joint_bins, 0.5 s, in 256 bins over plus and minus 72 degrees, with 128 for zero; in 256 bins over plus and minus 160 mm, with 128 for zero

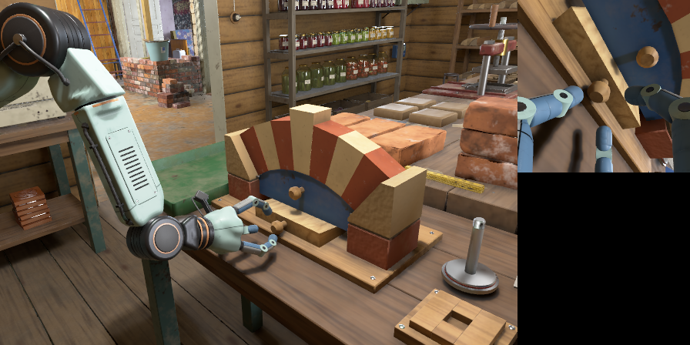R joints 56 52 104 125 67 -100, 462 -435 38, 95 -11 -30, 5 -87 48, 48, tips 0 -32 146, 28 16 146, -28 16 146. Torso joints 236. Base. Camera -78 -928 454, 68 63 -37, 67 -75 -4

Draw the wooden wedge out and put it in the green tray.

123 133 118 131 124 132 87 128 128 128 128 128 128 128 128 128 128 128 128 128
